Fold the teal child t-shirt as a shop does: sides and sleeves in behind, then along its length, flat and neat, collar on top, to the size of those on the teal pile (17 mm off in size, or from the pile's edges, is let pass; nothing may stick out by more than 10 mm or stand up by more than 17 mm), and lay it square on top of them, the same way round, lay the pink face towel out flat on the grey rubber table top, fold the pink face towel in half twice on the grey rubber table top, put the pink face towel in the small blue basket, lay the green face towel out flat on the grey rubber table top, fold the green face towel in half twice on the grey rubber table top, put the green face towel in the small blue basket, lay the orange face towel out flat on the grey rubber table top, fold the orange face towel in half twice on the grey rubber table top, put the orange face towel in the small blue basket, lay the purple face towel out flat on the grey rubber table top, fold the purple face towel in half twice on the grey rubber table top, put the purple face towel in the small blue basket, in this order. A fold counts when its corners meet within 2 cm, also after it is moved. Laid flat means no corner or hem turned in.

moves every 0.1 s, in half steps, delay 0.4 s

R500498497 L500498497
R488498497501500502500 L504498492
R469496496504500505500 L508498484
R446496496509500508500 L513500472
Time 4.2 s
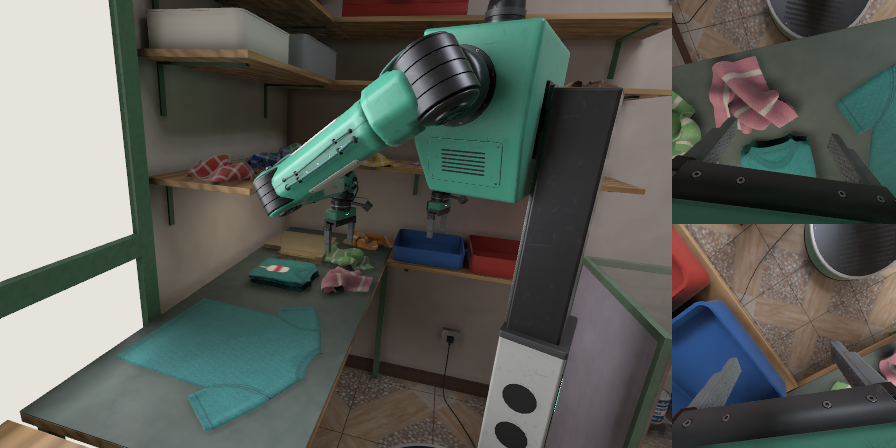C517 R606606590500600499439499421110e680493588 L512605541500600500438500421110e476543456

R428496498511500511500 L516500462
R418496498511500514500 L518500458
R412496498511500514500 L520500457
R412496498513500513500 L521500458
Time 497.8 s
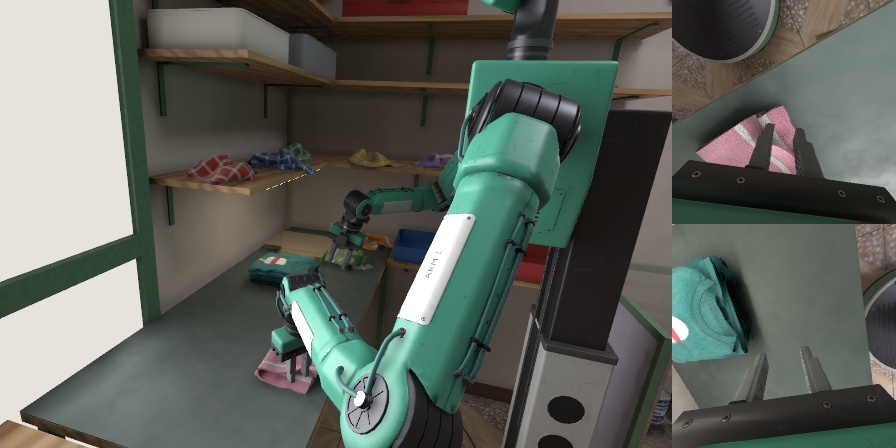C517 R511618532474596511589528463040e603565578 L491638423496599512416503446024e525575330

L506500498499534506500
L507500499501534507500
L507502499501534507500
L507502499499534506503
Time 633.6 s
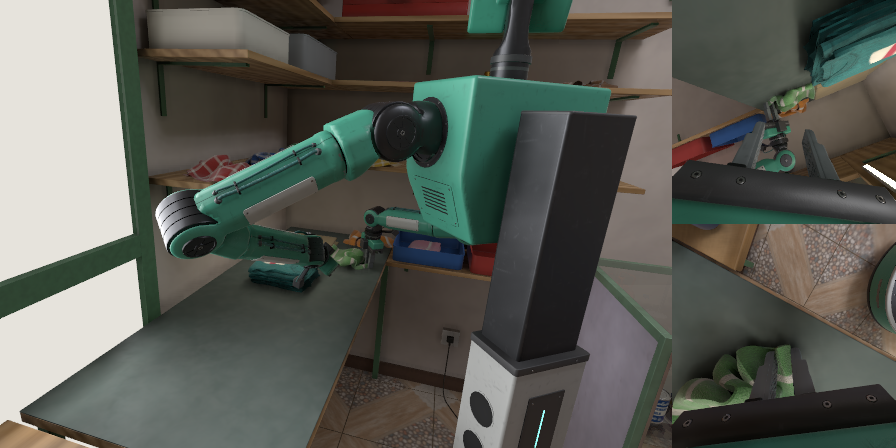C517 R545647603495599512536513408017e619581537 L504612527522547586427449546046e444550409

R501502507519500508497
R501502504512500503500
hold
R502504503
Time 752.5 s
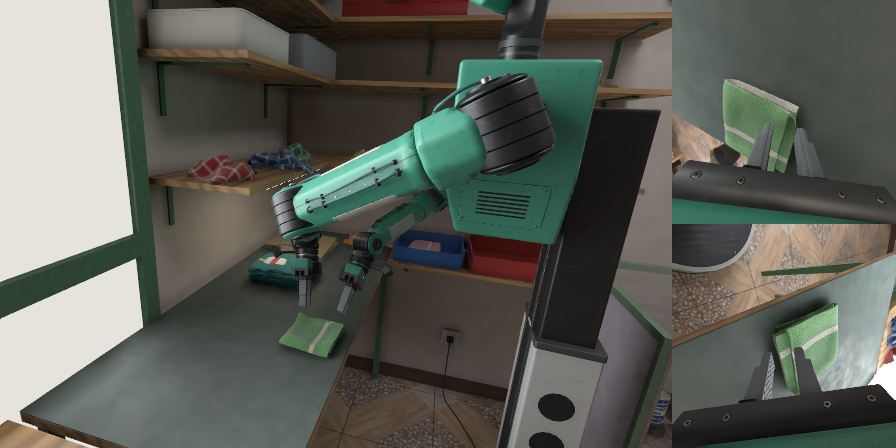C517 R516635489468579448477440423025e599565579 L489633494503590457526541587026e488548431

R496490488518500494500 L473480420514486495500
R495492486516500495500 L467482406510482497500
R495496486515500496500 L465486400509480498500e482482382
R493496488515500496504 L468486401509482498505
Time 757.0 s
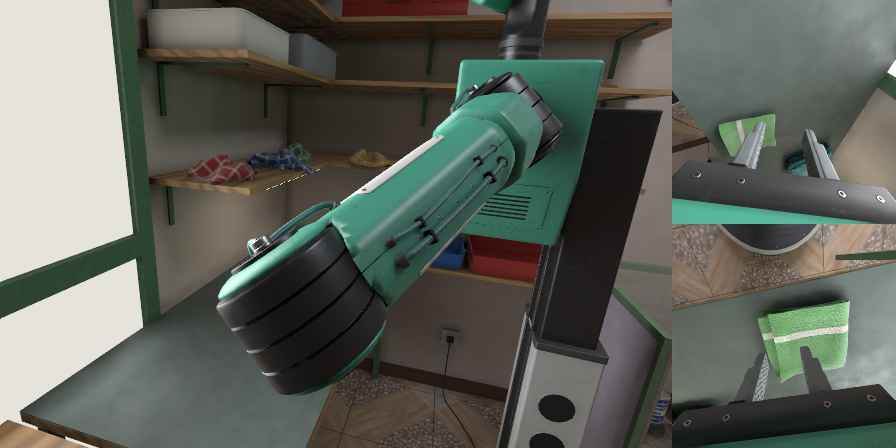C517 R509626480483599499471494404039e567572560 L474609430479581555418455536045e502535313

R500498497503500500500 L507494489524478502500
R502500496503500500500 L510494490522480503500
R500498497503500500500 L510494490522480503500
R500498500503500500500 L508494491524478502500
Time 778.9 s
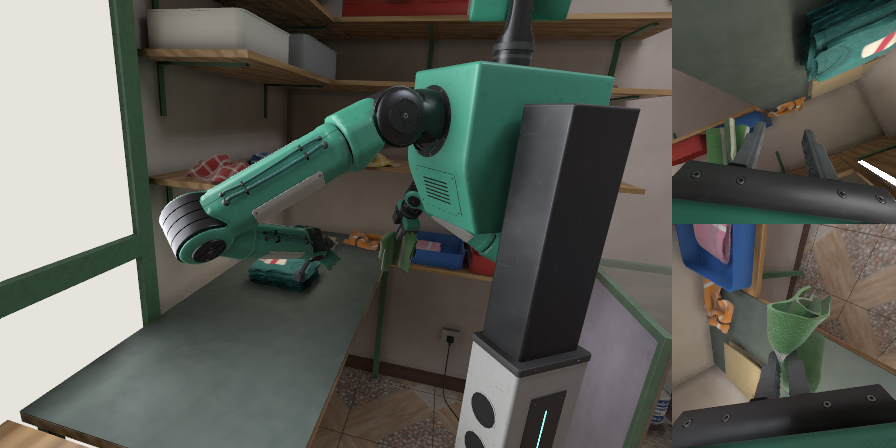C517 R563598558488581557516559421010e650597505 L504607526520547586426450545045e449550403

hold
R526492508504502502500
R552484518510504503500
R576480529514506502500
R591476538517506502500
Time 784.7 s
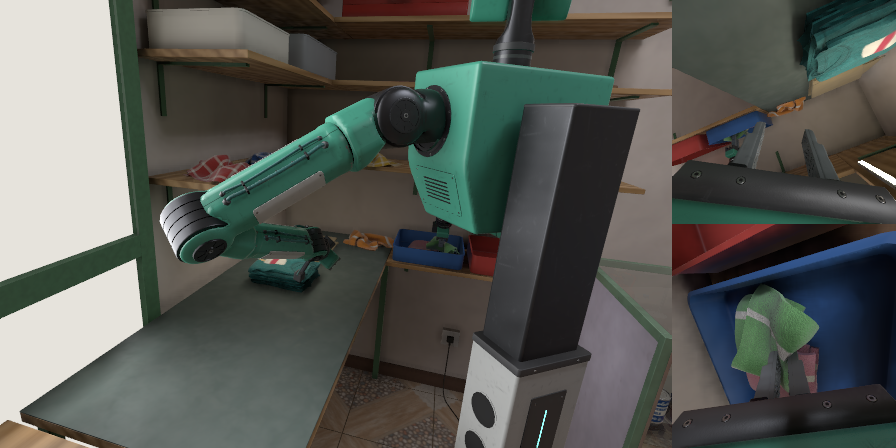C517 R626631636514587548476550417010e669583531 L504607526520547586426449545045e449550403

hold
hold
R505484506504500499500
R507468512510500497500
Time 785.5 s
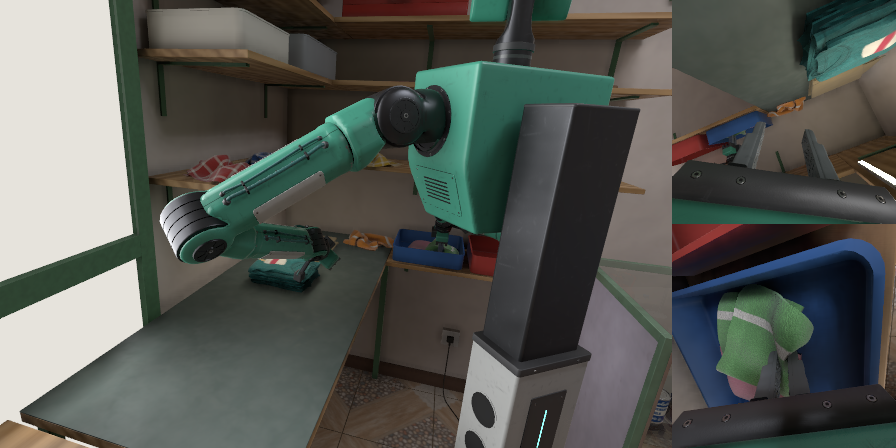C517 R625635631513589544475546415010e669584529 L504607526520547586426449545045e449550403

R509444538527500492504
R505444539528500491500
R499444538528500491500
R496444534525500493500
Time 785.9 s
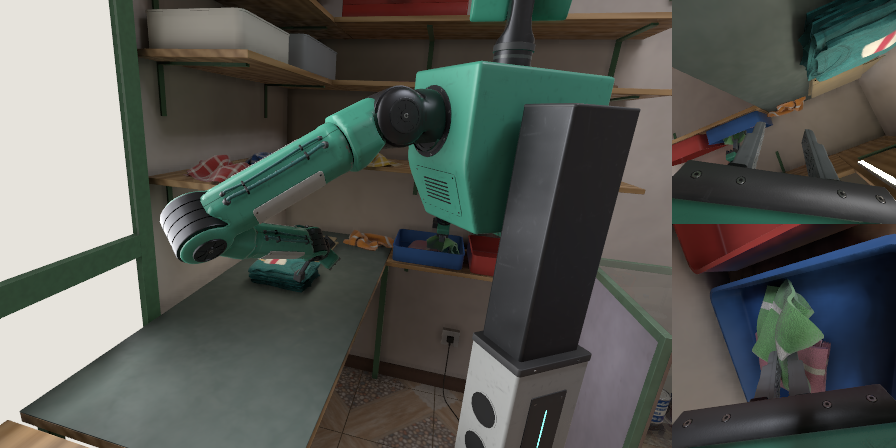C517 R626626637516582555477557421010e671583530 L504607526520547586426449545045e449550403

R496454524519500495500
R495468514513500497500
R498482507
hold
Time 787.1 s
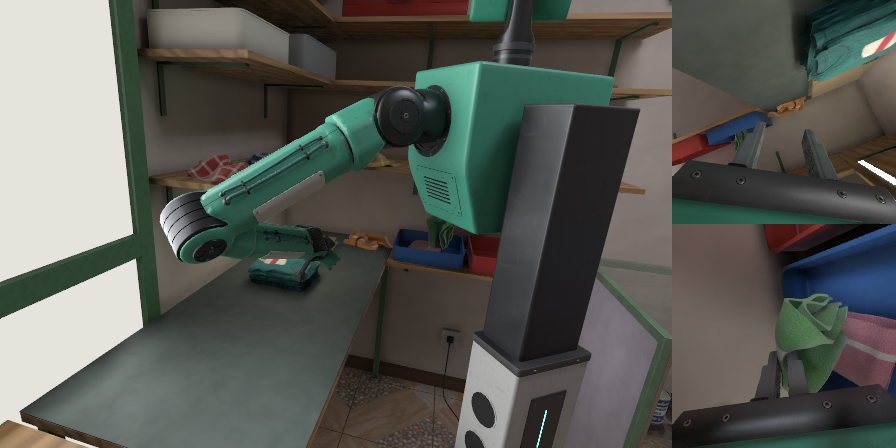C517 R626606649523560577483580442009e671580534 L504607526520547586426449545045e449550403

R502496499e502524509 L500524497e497528502
Re500526510 L502530499e500532503
Re500528510 L502534499e500538503
Re501530512 L502536499e500538503
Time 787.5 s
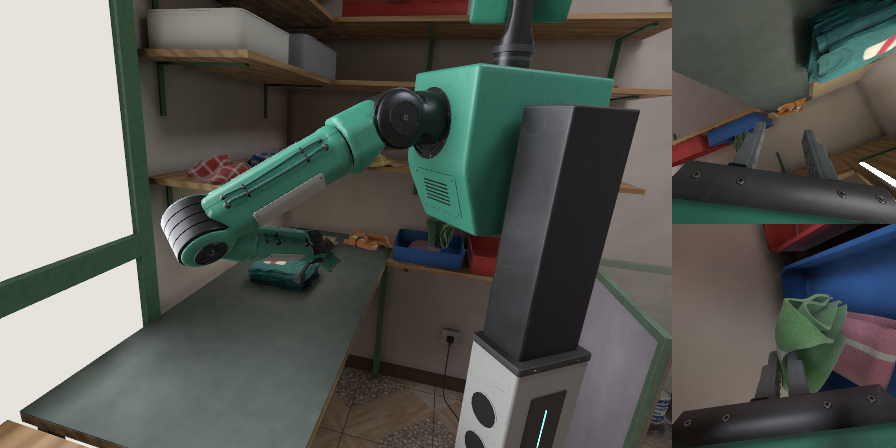C517 R626607649523560577483580442009e671581534 L504609526520547586426449545045e449551403

Re501530512 L502536499e498538504
Re499528511 L502532499e498536504
R502498499e497524510 L500528497e498530501
Re499520508 L500524497e498526501
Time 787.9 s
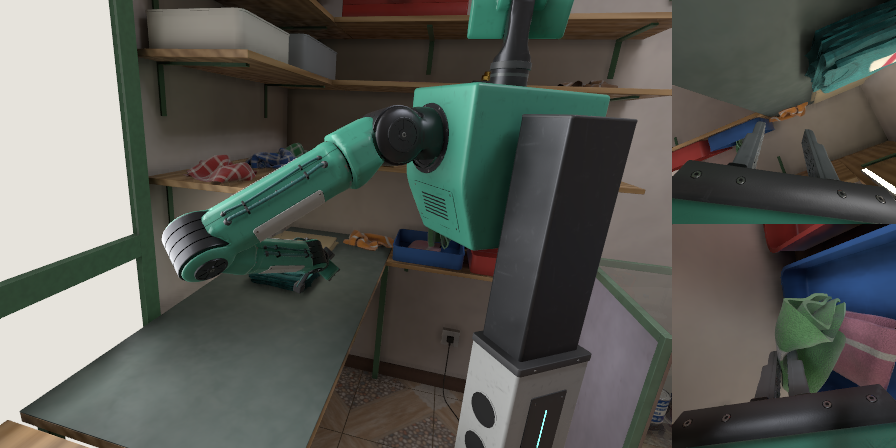C517 R626607649523560577483580442009e672587536 L504616526520547586426449545045e449558403

L500518497e500520503
R502500499 L502508499
hold
hold
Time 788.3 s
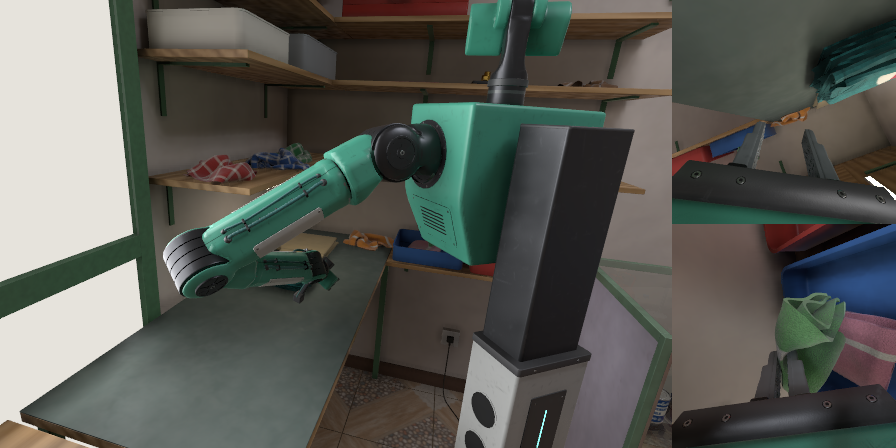C517 R626606649523560577483580442009e672593538 L504623526520547586426449545045e449566403

hold
hold
R500498497
R499498498e470520488
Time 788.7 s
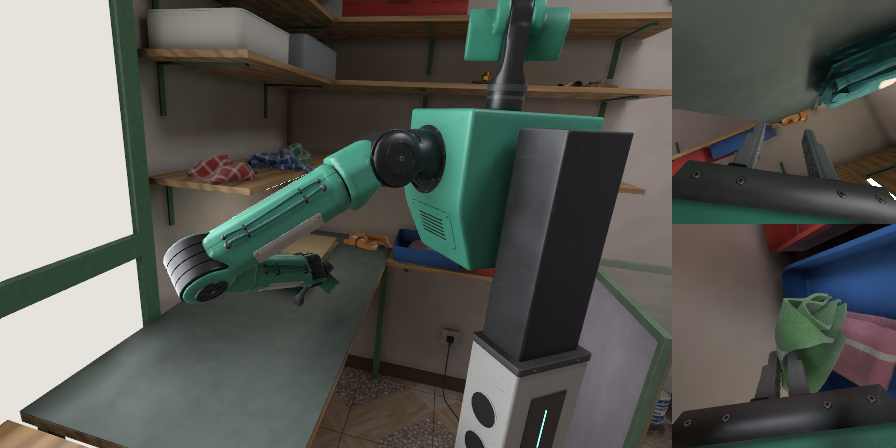C517 R626606650523560577483580442009e673595538 L504625526520547586426449545045e449568403

Re446536476
Re437538471
Re434532470
Re431528470
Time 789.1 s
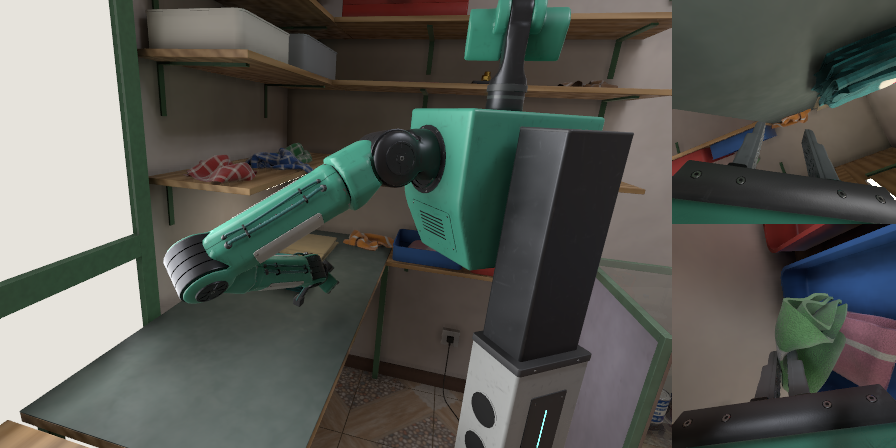C517 R626607649523560577483580442009e672595538 L504625526520547586426449545045e449568403

Re428524473
R500500497e440516478
R502500496e469508489
hold
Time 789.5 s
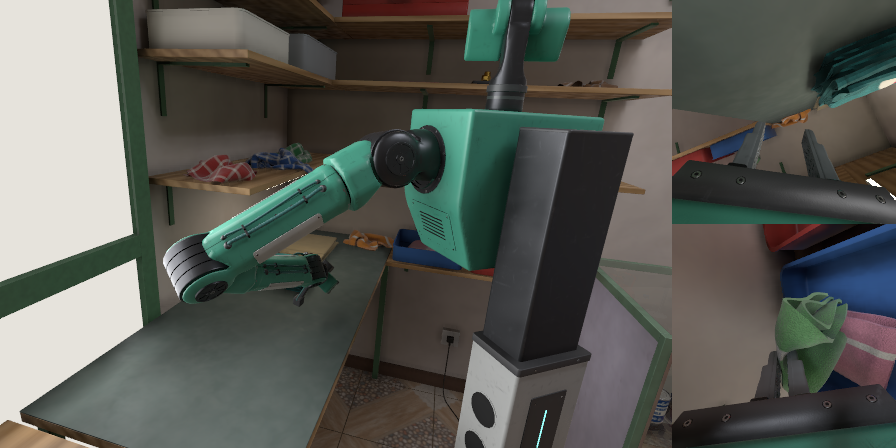C517 R626606650522560577483580442009e660602532 L504625526520547586426449545045e449568403

hold
hold
hold
hold
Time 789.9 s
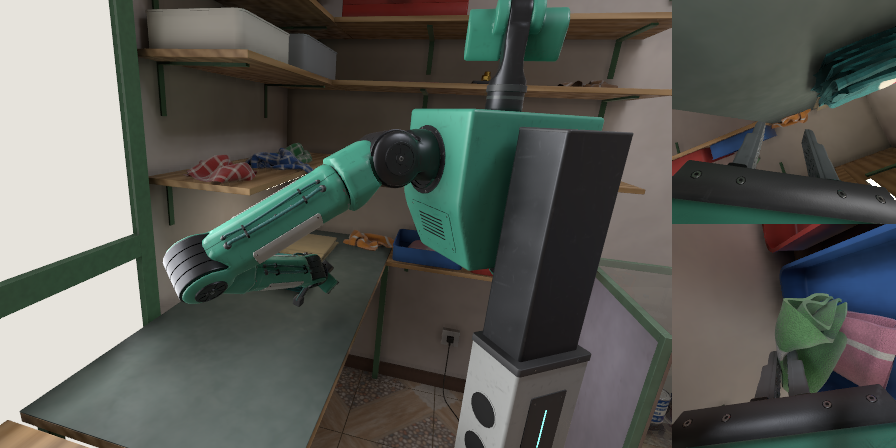C517 R626607649523560577483580442009e648606528 L504625526520547586426450545045e449568403

hold
hold
hold
hold
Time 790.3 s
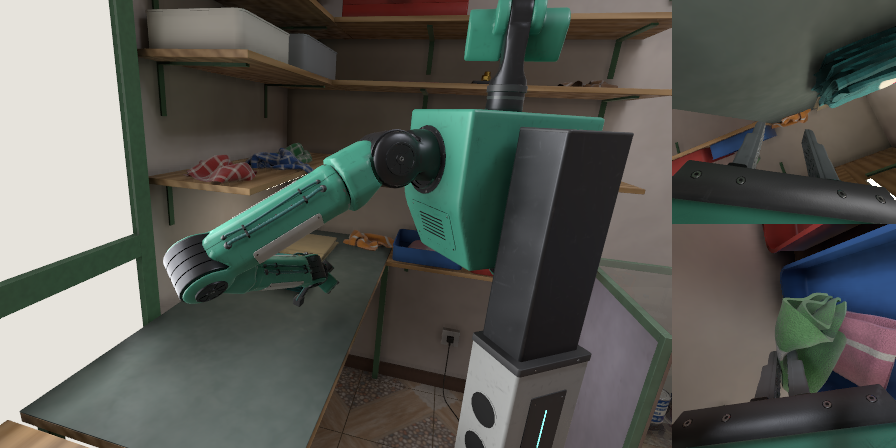C517 R626607649523560577483580442009e648606528 L504625526520547586426449545045e449569403

R497494500503494500500
R491488502506488501500
R486482501508482501500
R481478502510478500500
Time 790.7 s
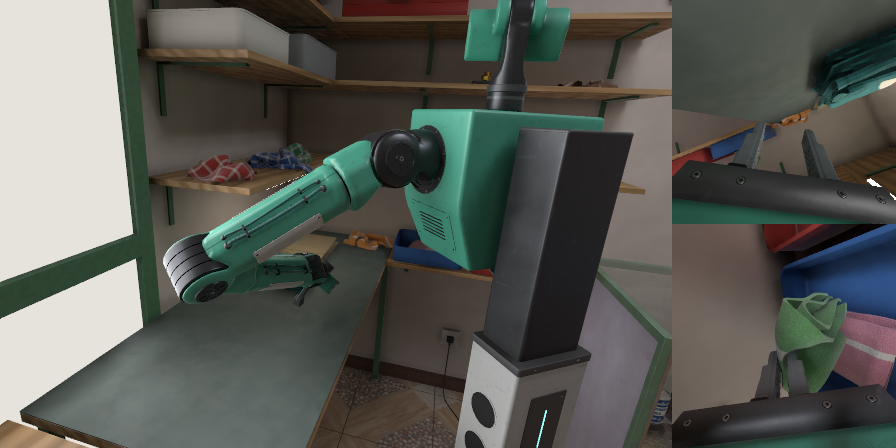C517 R626607649523560577483580442009e648606528 L504625526520547586426449545045e449569403

R480478503512478499500
R480480503510478500500
R477482503510476500500
R478482504512476499500
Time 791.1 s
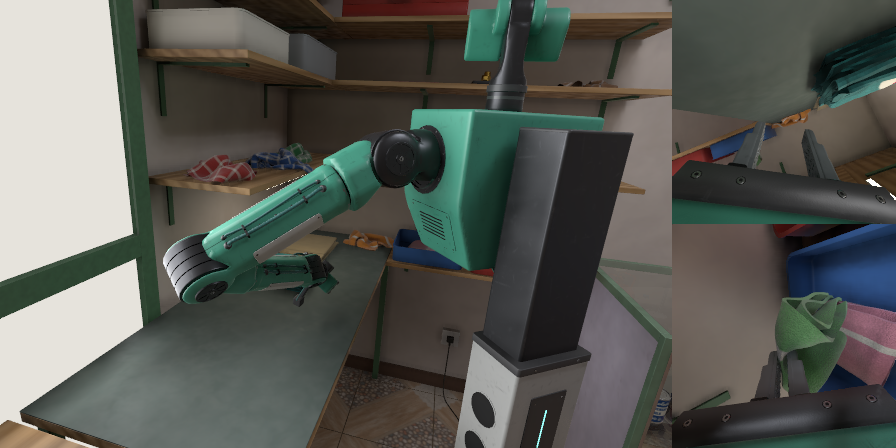C517 R623604650515557581489582445009e651607527 L504625526520547586426449545045e449569403

R478484504512476499500
R477488503510476500500
R475490504508476501500
R475492504506476501500
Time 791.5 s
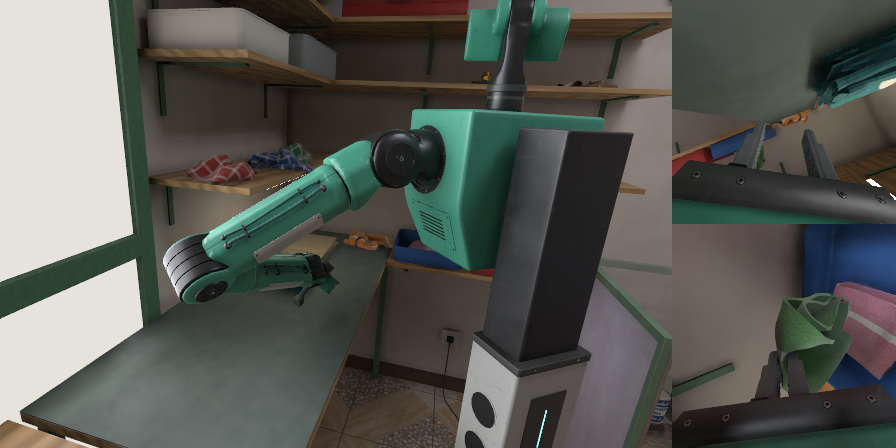C517 R618600651501550587499587450009e656607526 L504625526520547586426449545045e449569403

R474494502504476502500
R474496502503474500500
R472494504503474500500
R472494504501474502500
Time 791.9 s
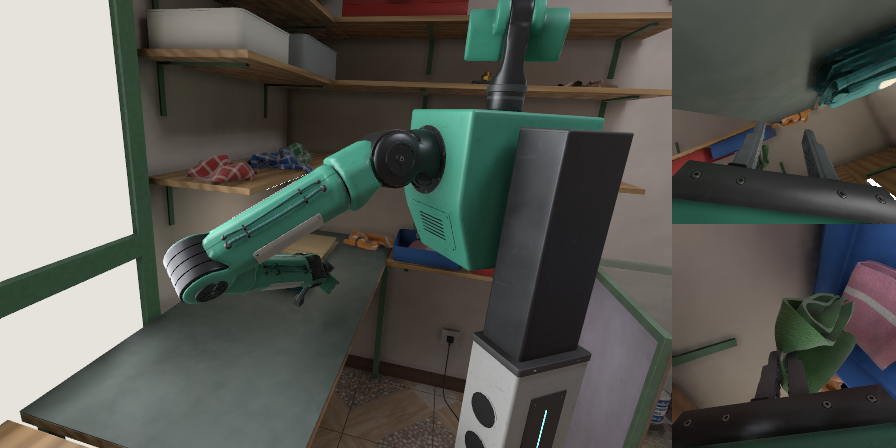C517 R612597652485544589507590457009e663605527 L504625526520547586426449545045e449569403

R471496502501474502500
R471496502503474500500e523476523
R468496502503474500500e520474525
R468496502501474502504e521472527
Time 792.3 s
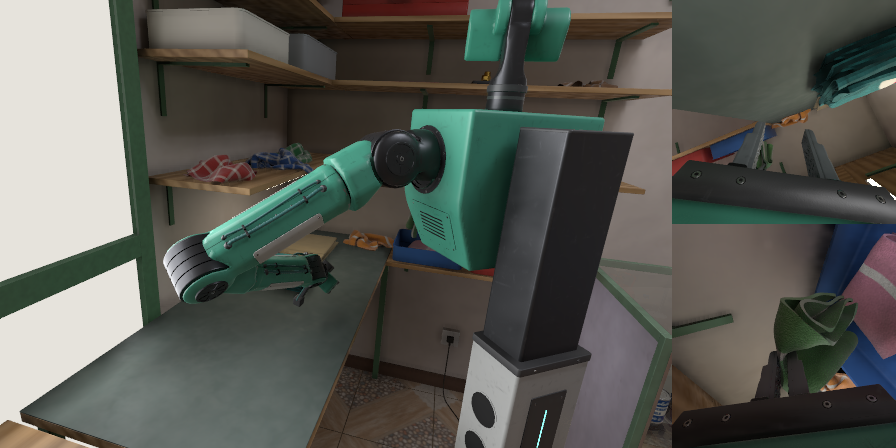C517 R606597653468542585514591460009e669602530 L504625526520547586426449545045e449569403

R468494502501474502500
R468496502503474500500
R468498502503474500500
R468498502501474502500
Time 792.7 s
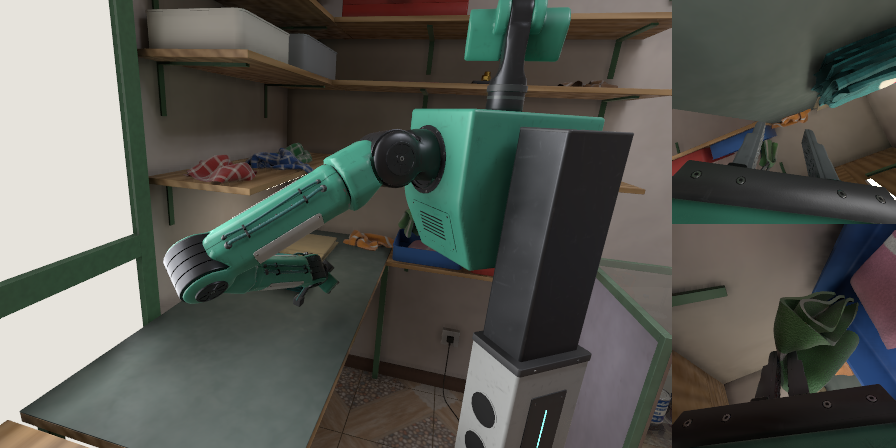C517 R599597654452541578521591465009e675597535 L504625526520547586426449545045e449568403

R467498503500474500500
R464498503499474498500
R463498501499476498500
R463500501500476500500
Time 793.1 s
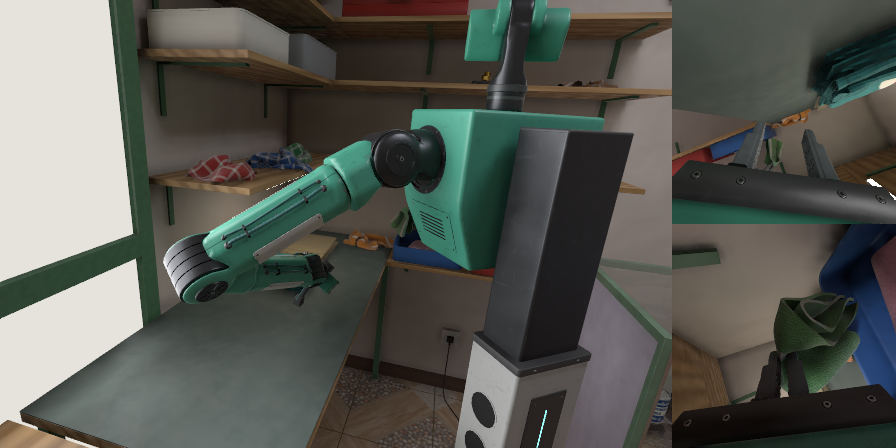C517 R592596655440540569526592470009e679590542 L504625526520547586426449545045e449569403

R461500502500474500500
R461500502499474498500
R469500499499480498500
R479498499500486500500
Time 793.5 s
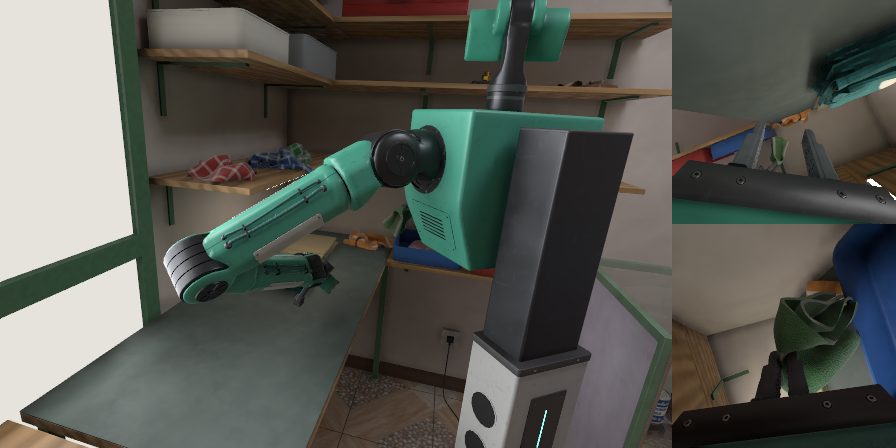C517 R583597656427540555532592476009e677583548 L504625526520547586426449545045e449569403

hold
R500498497
hold
hold
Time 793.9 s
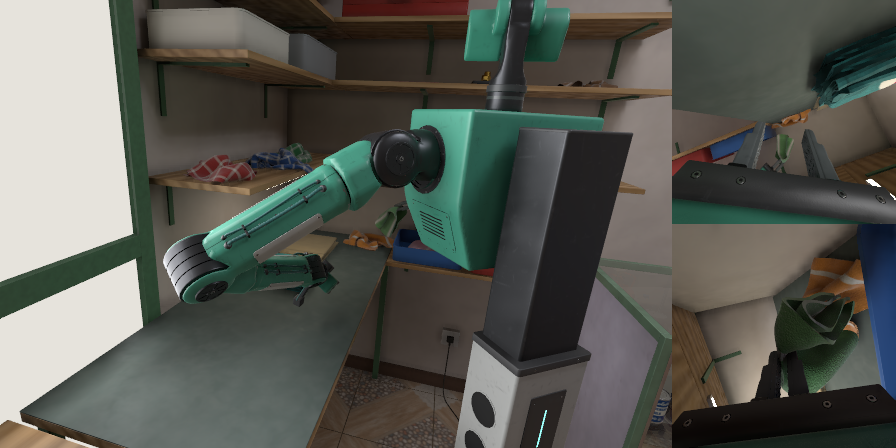C517 R576597657419541542536591481009e669581553 L504625526520547586426449545045e449569403

hold
hold
hold
hold
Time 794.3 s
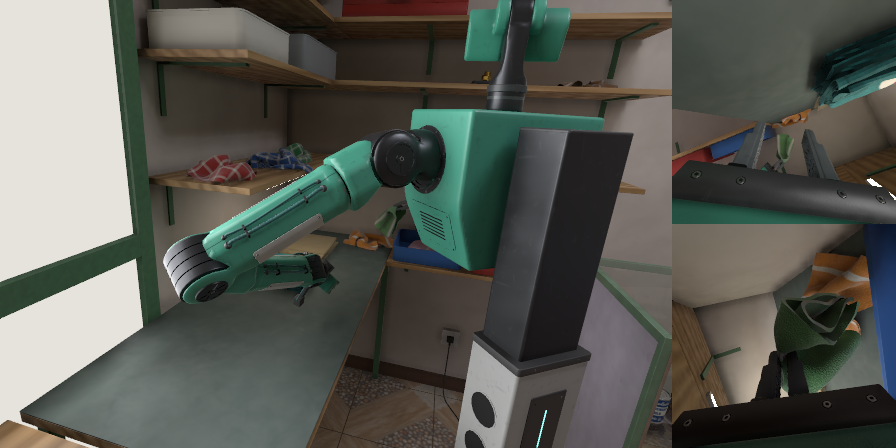C517 R575597657418541540536591481009e667580554 L504625526520547586426449545045e449569403

hold
hold
hold
hold
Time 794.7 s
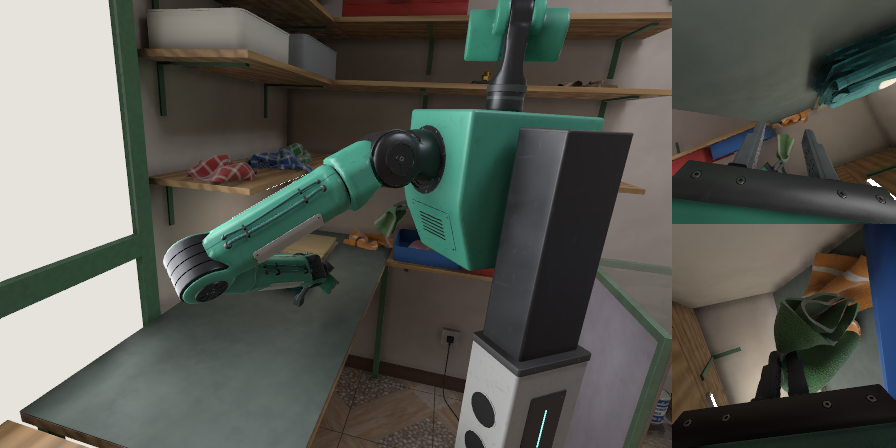C517 R575597657418541540536591481009e667580554 L504625526520547586426449545045e449569403

hold
hold
hold
hold
R503512500498498494500
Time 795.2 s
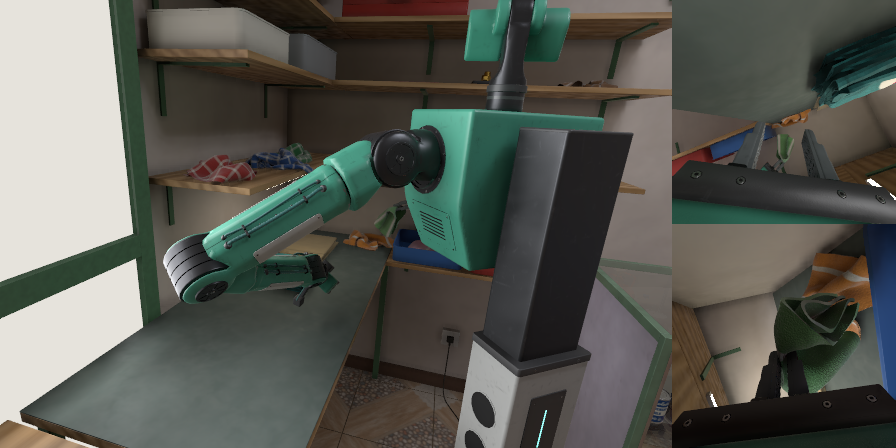C517 R575597657418541540536591481009e667580554 L504625526520547586426449545045e449569403

R506528501496498488500
R512540499495498484500
R519544495492498481500
R533542490492498481500
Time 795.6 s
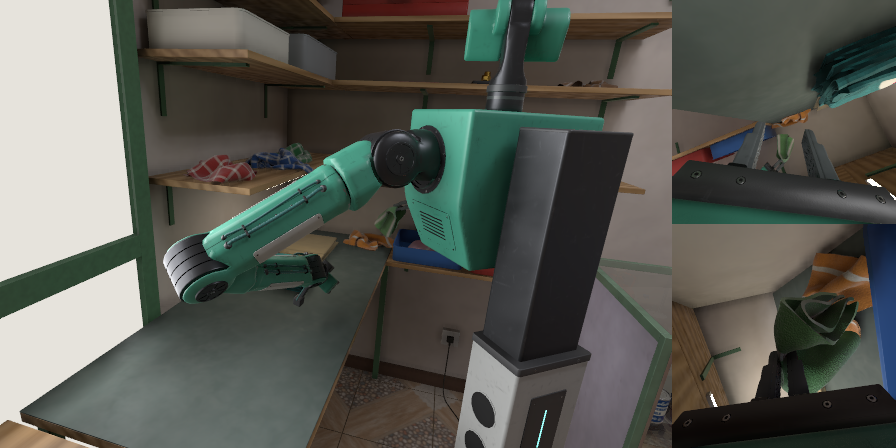C517 R575598657418541540537591481009e667580554 L504625526520547586426449545045e449569403

R545540486492500483500
R549540485491500482500
R545540483491500482500
R543540487491500482500
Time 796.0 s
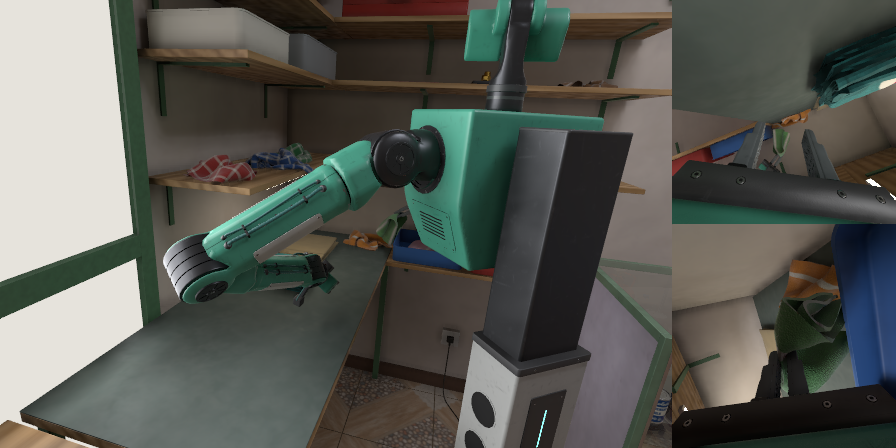C517 R578607657423553537548585478009e667579556 L504625526520547586426449545045e449569403

R537542486490500480500
R530532489492500483500
R522520493496500488500
R514510495
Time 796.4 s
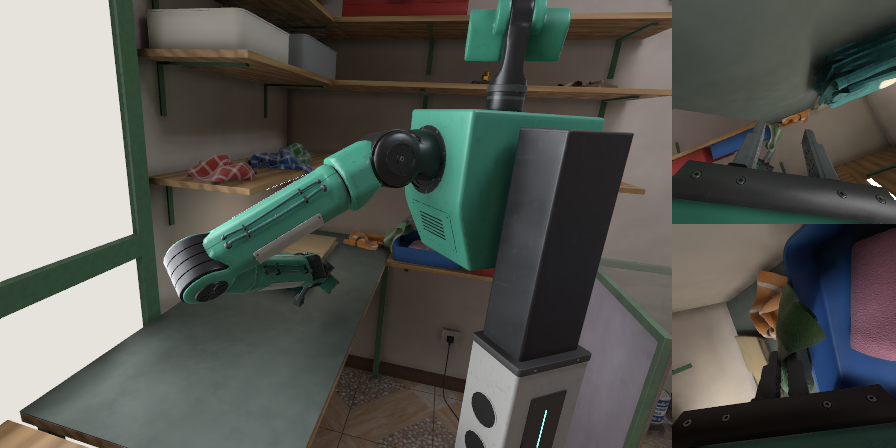C517 R588616654431565533559576472009e672578555 L504625526520547586426449545045e449568403

R505502496499500498500
hold
hold
hold
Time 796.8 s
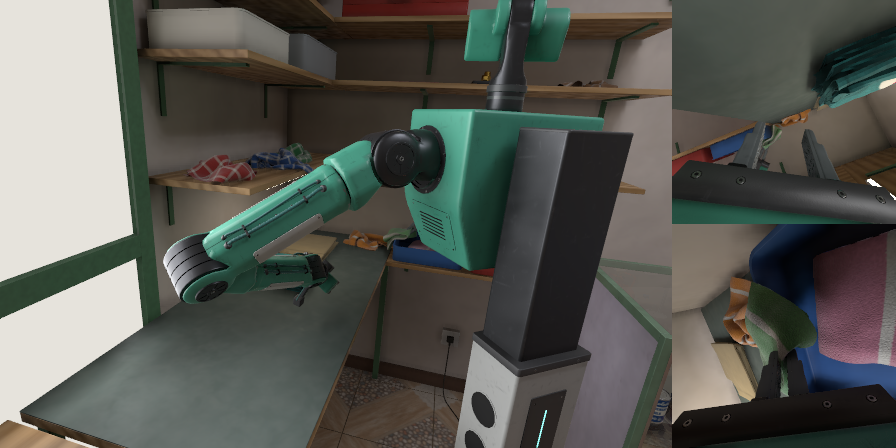C517 R593623652439573530566568469009e674577555 L504625526520547586426449545045e449569403

hold
R500496497
hold
R500498497
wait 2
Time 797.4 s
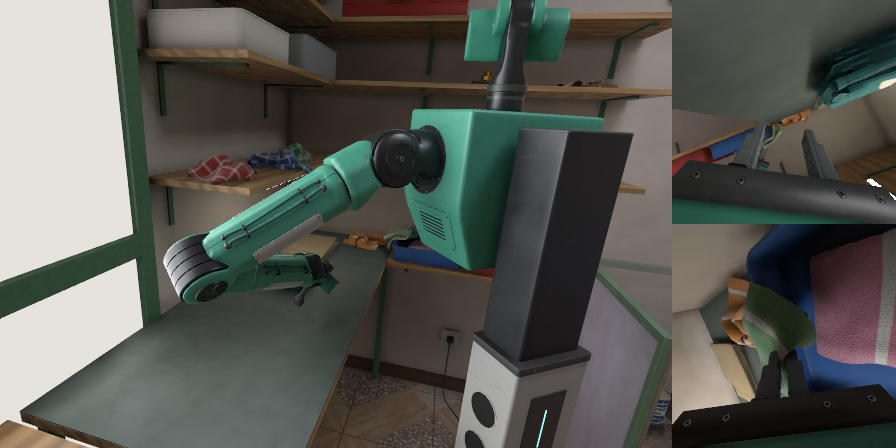C517 R593623652439573529566568469009e674577555 L504625526520547586426449545045e449569403

R508504497498500497500
R514510495497500492500
R522516493495500491500
R528522491494500489500
R530524489495500486500
R530520489493500485500
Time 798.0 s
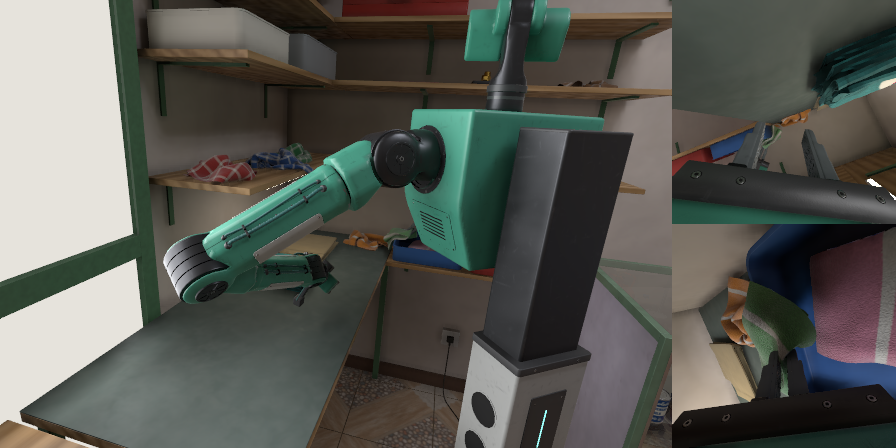C517 R594623652439574529567567468009e674577555 L504625526520547586426449545045e449569403

R533518490492502486500
R533518490493502488500
R534516489496500488500
R534512489496500488500
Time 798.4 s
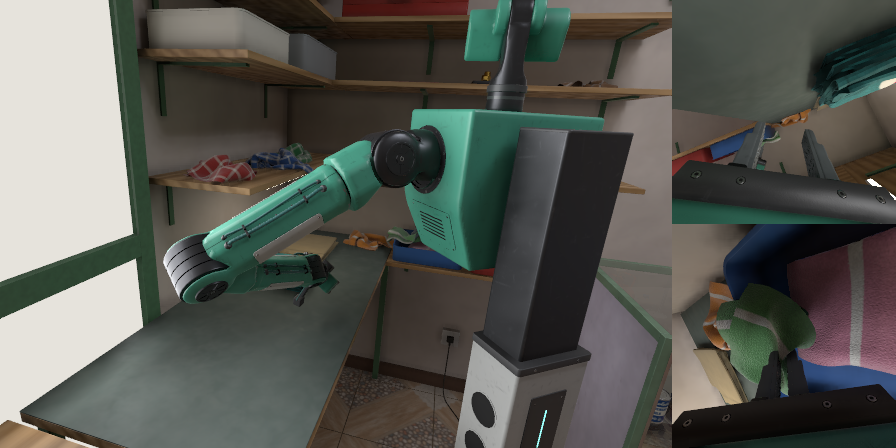C517 R599628650445580526572561466009e675576555 L504625526520547586426449545045e449569403

R534510489495500491500
R534508489495500491500
R536508487497500492500
R533506487496500495500
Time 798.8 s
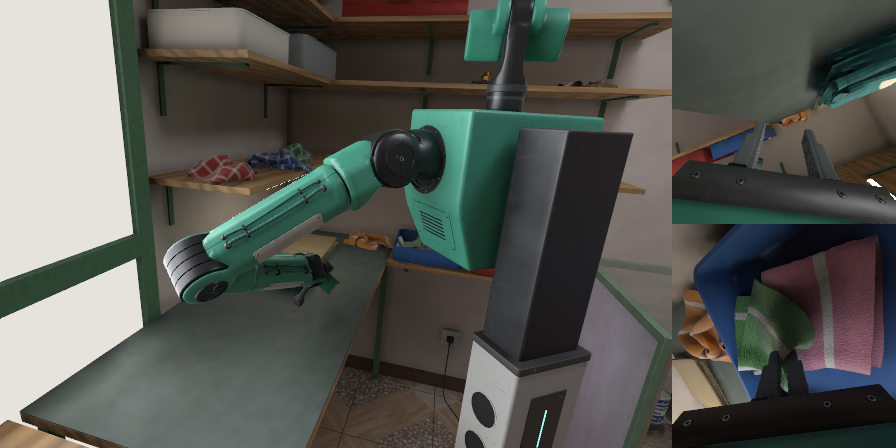C517 R605632649452585523577553463009e677575555 L504625526520547586426449545045e449569403

R527504489498500497500
R519500492498500497500
hold
hold
